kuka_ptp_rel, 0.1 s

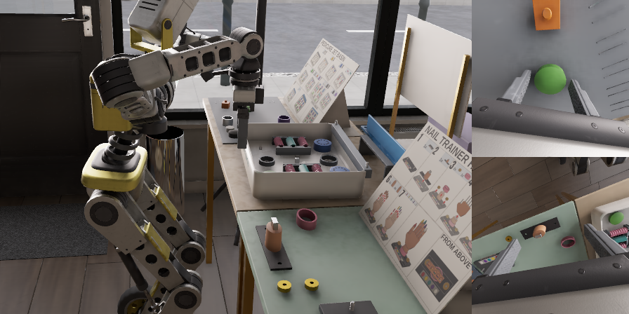R joints 11 116 14 117 -55 99 -150, 295 -359 265, 0 0 -100, 0 100 0, 110. L joints 68 93 -78 96 90 -80 -27, 338 526 25, 0 0 -100, 50 87 0, 66. Torso joints 345. Base. Camera 260 -1531 740, 2 91 -42, 100 0 4

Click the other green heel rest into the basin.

L: PTP_REL {A1 -0.01, A2 -0.01, A3 -0.01, A4 0.06, A5 -0.03, A6 0.02, A7 0.08}
